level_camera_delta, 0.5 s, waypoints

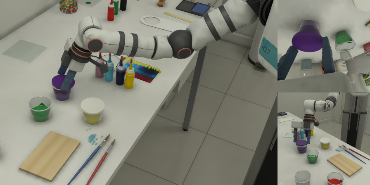R -163 768 997, -36 93 -11, 26 -1 -96, 73. Camera 839, 6 61 79, 100 -9 0

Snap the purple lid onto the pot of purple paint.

R495508498502501490491
